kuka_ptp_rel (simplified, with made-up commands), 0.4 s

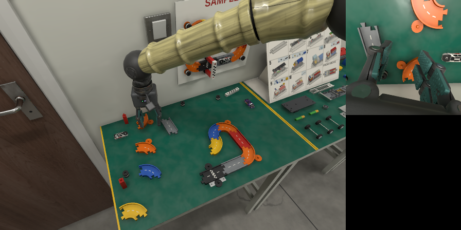R joints 128 1 48 85 -42 -63 63, 753 152 63, -1 -1 -100, 11 99 -1, 51. Torso joints 449. Base. Camera 260 127 583, 69 -9 -72, -18 -98 -5

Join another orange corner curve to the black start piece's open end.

PTP_REL {A1 -1.22, A2 -6.43, A3 -4.10, A4 -7.34, A5 6.15, A6 0.62, A7 16.74}
